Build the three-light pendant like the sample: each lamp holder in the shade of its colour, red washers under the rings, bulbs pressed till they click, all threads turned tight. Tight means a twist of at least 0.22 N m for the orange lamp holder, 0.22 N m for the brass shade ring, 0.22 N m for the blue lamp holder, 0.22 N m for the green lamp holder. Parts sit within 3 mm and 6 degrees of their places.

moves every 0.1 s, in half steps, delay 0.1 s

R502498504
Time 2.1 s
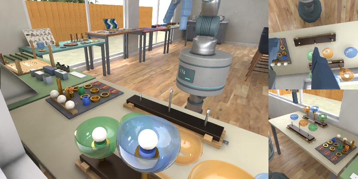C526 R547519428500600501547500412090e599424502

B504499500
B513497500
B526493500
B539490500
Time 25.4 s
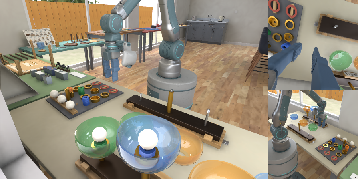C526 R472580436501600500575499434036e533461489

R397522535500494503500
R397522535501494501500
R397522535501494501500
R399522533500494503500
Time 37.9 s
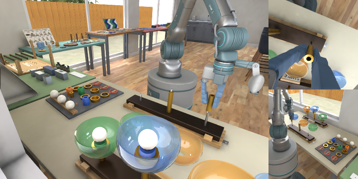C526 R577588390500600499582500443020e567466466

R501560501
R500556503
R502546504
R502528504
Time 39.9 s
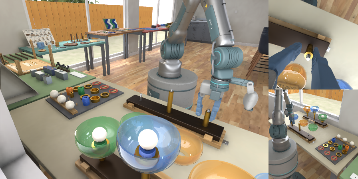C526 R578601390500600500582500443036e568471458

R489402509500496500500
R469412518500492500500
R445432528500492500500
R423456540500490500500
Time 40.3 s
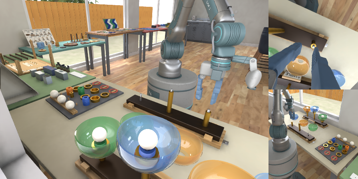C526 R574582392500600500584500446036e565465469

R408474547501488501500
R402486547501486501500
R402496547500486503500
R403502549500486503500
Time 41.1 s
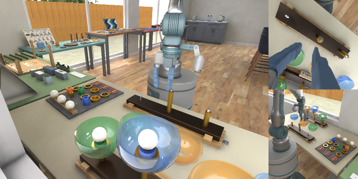C526 R532578411501600500593499464036e553458485

R402514547500482503500
R402516547500482503500
R401516549500482503500
R402518550503482503500
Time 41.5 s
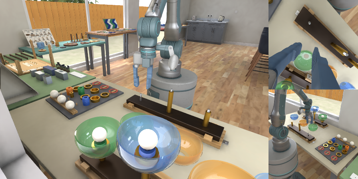C526 R511582421501600499597499477036e547458488

R403520549503482503500
R402520547500482503500
R401520549500482503500
R401520549500482503500
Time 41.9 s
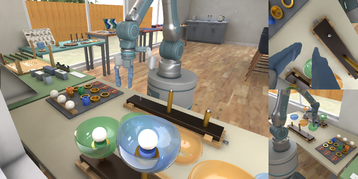C526 R490586431501600499600499491036e538460487

R402520547500482503500
R402520547503482503500
R402520547503482503500
R402522547500482503500
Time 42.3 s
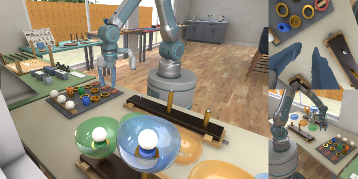C526 R468590441501600500600499504036e527464486

R403522549500484503500
R402522547500484503500
R403522546501484501500
R403522546501484501500
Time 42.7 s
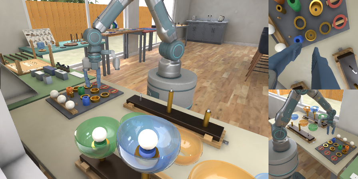C526 R447595451501600499599499517036e513469487

R402522547502486504500
R403524549502488504500
R405524547501488501500
R405526544501488501500
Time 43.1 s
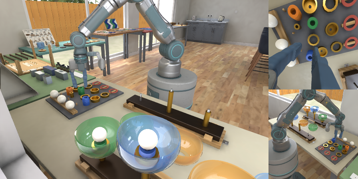C526 R426600461501600500596499527036e499478489

R415526540500490503500
R434524531500492503500
R459520519
R483518509
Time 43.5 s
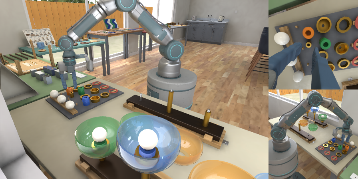C526 R409606468501600500594499534036e487489492

R499514501
R503508497
R501504499
hold
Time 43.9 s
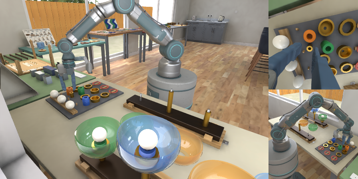C526 R408609469500600500594500534036e484491492

R503500500
hold
hold
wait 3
R503496497
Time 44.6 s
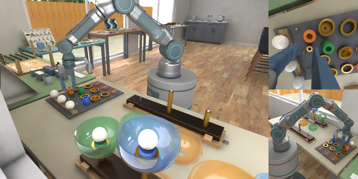C526 R408610469500600500594500534036e484491491

hold
hold
hold
R503518500
R503538500
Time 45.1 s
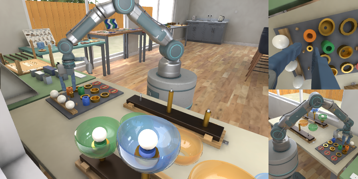C526 R408610469500600500594500534036e484491491

R503540500
R503526500
R504512501
R503506500
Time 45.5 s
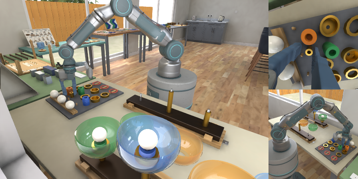C526 R408617469500600500594500534036e482495491

hold
hold
hold
R501500499
R497504497
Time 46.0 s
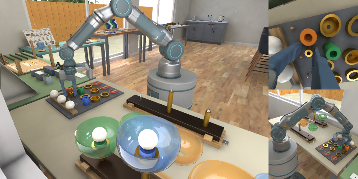C526 R408618469500600500594500534036e481495490

hold
hold
hold
hold
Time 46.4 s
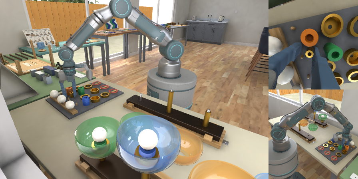C526 R408619468500600500594500534036e481496490

R503496500500498500475
hold
hold
hold
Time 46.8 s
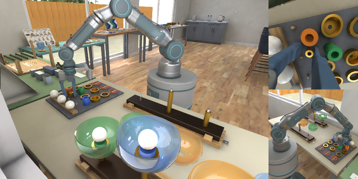C526 R408619468500600500594500535030e481496490

hold
hold
R501496499500500500491
R501480499
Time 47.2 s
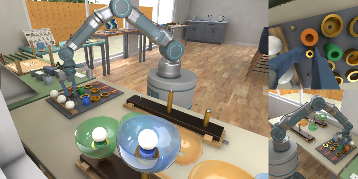C526 R408619468500600500594500535019e481496490

R503460500
R514444497
R531440494
R558444486
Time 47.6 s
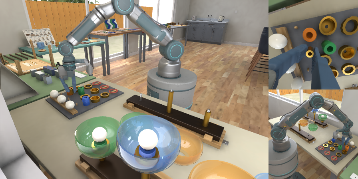C526 R409610468500600500594500535019e484492491

R580450480
R594458477
R600462474
R600466474
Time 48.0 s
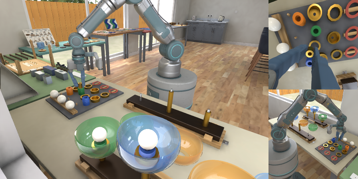C526 R427601464499600500594501535019e497479491

R601468475
R601472475
R600472474
R600472474
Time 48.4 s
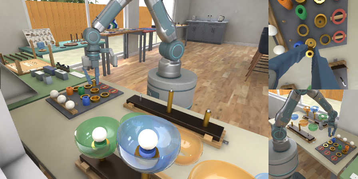C526 R448594458499600500594501535019e512469491

R601474475
R601474475
R601474475
R601474475
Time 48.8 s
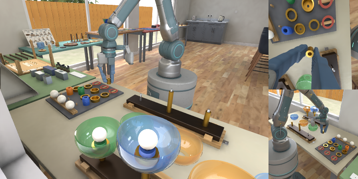C526 R470589453499600500594501535019e528462493

R601476475
R601476472
R601478472
R599480475
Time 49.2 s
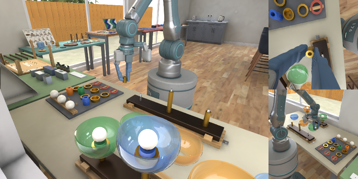C526 R492584447499600501594501535019e542457497

R594482477
R573492482
R548504488
R523512494
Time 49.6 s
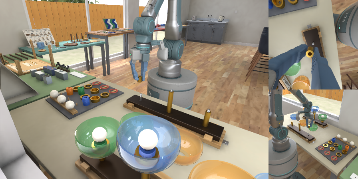C526 R510582443499600501594501535019e551455502

R508514500
R501510501
R501504501
R501502501
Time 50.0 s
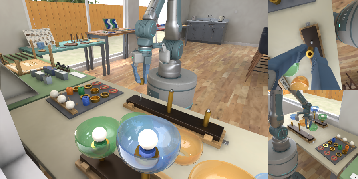C526 R511585442500600501594500535019e550455500

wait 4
R500498503
hold
R500498503
R500498503
hold
hold
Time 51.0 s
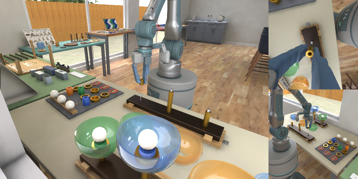C526 R511585442500600500594500535019e550456500

R502510504
R502520504
R500518503
R501512501
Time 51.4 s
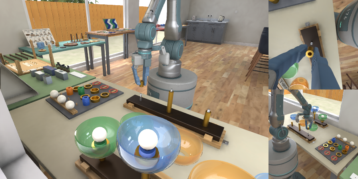C526 R511588442500600501594500535019e549456498

R503506503
hold
hold
hold
R499514507
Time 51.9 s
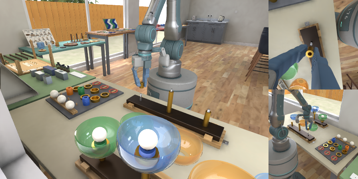C526 R511590443500600500594500535019e548456497

R497532511
R497540511
R499536507
R502524504
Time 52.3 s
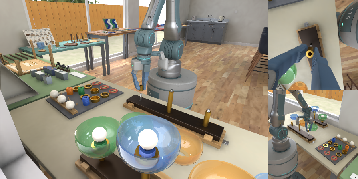C526 R511596444500600500594500535019e545457493

R501514501
R501508501
R501508501
hold
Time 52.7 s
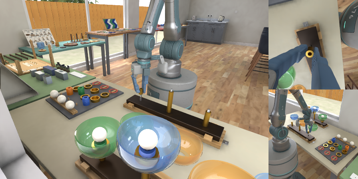C526 R511600444500600500594500535019e543458490

hold
R501504501
R501500501
hold
R504500501
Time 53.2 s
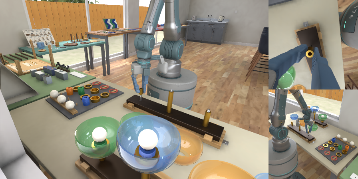C526 R511600444500600500594500535019e543458490

R504502501
R501504501
R501504501
hold
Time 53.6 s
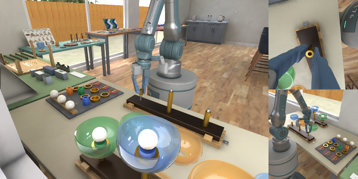C526 R511601444500600500594500535019e543459489

hold
hold
R502516504
R502534504
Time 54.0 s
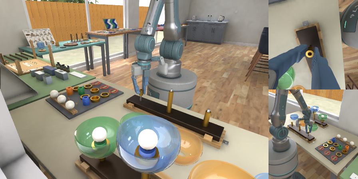C526 R511601444500600500594500535019e543459489

R501538501
R503532503
R503520503
R503510503
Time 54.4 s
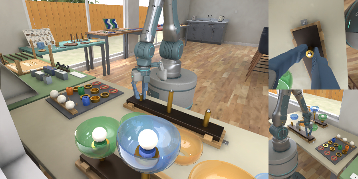C526 R511609444500600500594500535019e538461483

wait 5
R501498501
hold
hold
hold
R501498501500500500540
R501498501500500500540
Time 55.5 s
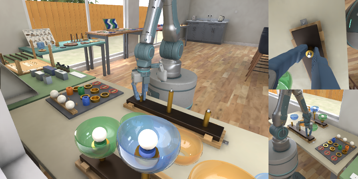C526 R511610444500600500594500535019e537462482

R501498501500500500540
R500498503499500501540
R500498503499500501526
hold
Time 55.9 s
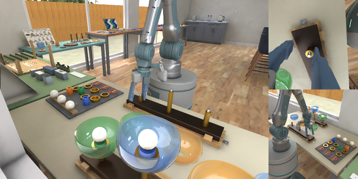C526 R511610444500600500594500535059e537462482

hold
hold
R501490501
R504472504
R506448506499504499500
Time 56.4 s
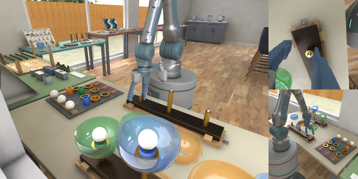C526 R511609444500600500594500535064e538462482

R500422506499510499500
R482416505500520500500
R451436505500536500500
R422464509501550499500
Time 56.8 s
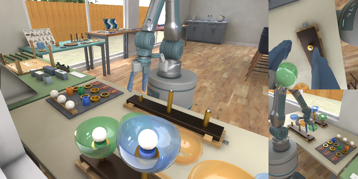C526 R510595445500600499596500527064e545457494

R405492509501562499500
R401508511500568500500
R405518512501570501500
R411522512500570503500
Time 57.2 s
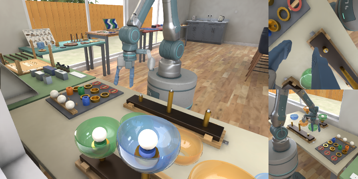C526 R491592446501600500599499483064e538459493

R413526510500570503500
R413528510500570503500
R411530509501570501500
R408530509500568503500
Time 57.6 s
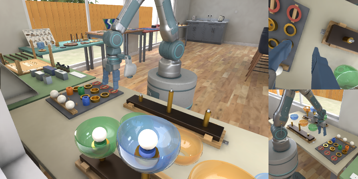C526 R472597448501600500577499436064e524464488

R404534510500566503500
R408536512499560501500
R425538509499546501500
R451532505500528503500
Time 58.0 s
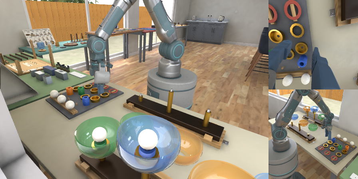C526 R451605450501600500537500407064e509473484

R479526502500512503500
R494518500
R501510501
R501504501
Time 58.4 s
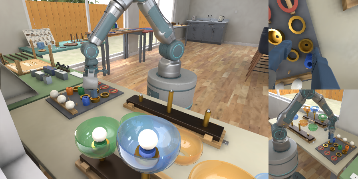C526 R444611450501600500524500403064e502478482

R503502500
hold
hold
R503518500
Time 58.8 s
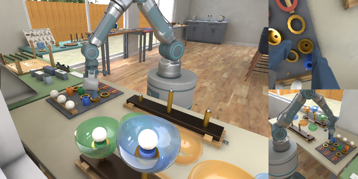C526 R444612450500600500524500403064e502478482

R504538498
R503538500
R500522503
R500512506
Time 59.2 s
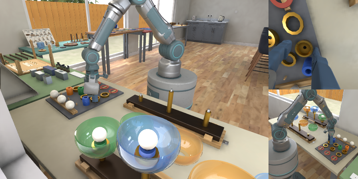C526 R445618450500600500524500403064e499481480

R502506504
hold
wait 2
R501498501500500500480
hold
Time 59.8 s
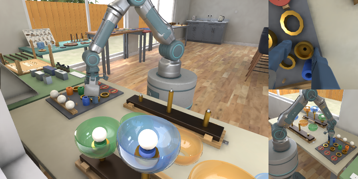C526 R445621450500600500524500403064e498482480

hold
hold
hold
hold
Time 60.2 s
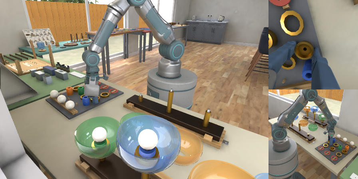C526 R445621451500600500524500403052e498482480

R503488500
R506472500
R525460497
R555458489
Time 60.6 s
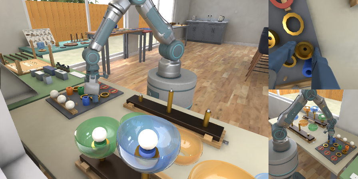C526 R445617450500600500524500403052e500481481

R579458484
R590460481
R596462481
R597464480
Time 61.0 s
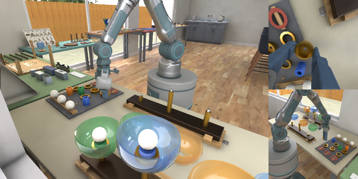C526 R462609447499600500524500403052e512472482

R599466478
R600466480
R599466481
R599466481
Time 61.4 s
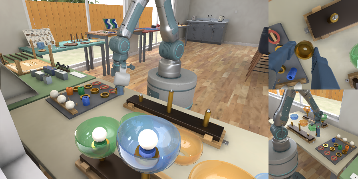C526 R484601442499600500524500403052e527464484

R597470480
R596474481
R582484484
R558496489
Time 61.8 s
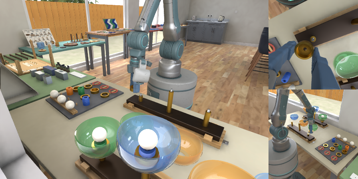C526 R504596438499600500524501403052e540459488

R532508492
R513514498
R504512501
R501506501
